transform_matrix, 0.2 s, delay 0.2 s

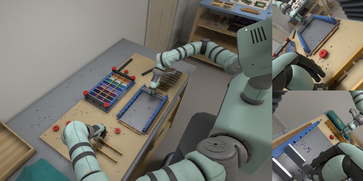R 435 -81 66, 2 4 -100, -1 100 4, 0, tips 13 33 105, 21 45 106, 6 45 106. L 501 288 56, 0 0 -100, 0 100 0, 11, tips 12 -27 105, 20 -51 105, 6 -51 105. Base. Camera 195 530 784, 34 -59 -73, -84 -54 5
right matrix: -1.000 -0.007 0.021 0.435 -0.006 0.999 0.036 -0.081 -0.021 0.036 -0.999 0.066; gripper: 0.000; thumb: 0.013 0.033 0.105; index: 0.021 0.045 0.106; middle: 0.006 0.045 0.106
left matrix: -1.000 -0.004 0.002 0.501 -0.004 1.000 -0.002 0.288 -0.002 -0.002 -1.000 0.056; gripper: 0.011; thumb: 0.012 -0.027 0.105; index: 0.020 -0.051 0.105; middle: 0.006 -0.051 0.105
base: 0.000 0.000 0.000

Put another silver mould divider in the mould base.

right matrix: -1.000 -0.007 0.015 0.436 -0.006 0.999 0.043 -0.081 -0.015 0.042 -0.999 0.055; thumb: 0.014 0.043 0.101; index: 0.019 0.040 0.104; middle: 0.005 0.038 0.103
left middle: 0.005 -0.051 0.105
